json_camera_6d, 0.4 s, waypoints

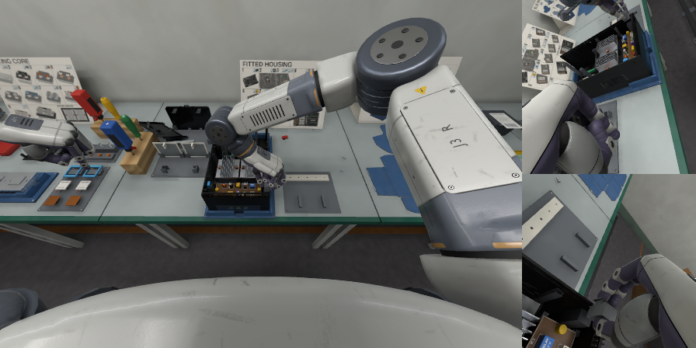R 23 30 545, 2 76 65, 100 3 -6, 19, tips 15 29 124, 24 62 126, 6 63 125, -10 43 56, -22 42 51. L -429 -22 431, 1 58 82, -94 29 -20, 0, tips 21 -44 80, 17 -48 125, 6 -43 74, -10 -40 66, -22 -38 60. Base. Head 0 54. Camera 614, 0 -58 -81
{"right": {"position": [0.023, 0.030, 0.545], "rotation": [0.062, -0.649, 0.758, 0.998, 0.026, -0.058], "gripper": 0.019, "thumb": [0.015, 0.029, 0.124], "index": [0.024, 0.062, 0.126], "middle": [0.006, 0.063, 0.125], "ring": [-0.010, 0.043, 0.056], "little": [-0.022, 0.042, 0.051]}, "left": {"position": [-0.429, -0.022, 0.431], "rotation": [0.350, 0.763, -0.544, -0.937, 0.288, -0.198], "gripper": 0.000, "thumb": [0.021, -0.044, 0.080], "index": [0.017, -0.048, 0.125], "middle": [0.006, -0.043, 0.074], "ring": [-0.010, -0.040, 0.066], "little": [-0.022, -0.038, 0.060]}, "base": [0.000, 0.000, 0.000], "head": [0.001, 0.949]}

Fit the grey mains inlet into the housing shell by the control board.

{"right": {"position": [0.023, 0.033, 0.550], "rotation": [0.062, -0.647, 0.760, 0.998, 0.027, -0.058], "gripper": 0.004, "thumb": [0.018, 0.044, 0.120], "index": [0.022, 0.052, 0.122], "middle": [0.006, 0.058, 0.123], "ring": [-0.010, 0.041, 0.056], "little": [-0.021, 0.041, 0.051]}, "left": {"position": [-0.429, -0.022, 0.431], "rotation": [0.350, 0.763, -0.544, -0.937, 0.288, -0.198], "gripper": 0.000, "thumb": [0.021, -0.044, 0.080], "index": [0.017, -0.048, 0.125], "middle": [0.006, -0.044, 0.075], "ring": [-0.010, -0.040, 0.066], "little": [-0.022, -0.039, 0.061]}, "base": [0.000, 0.001, 0.000], "head": [-0.005, 0.936]}
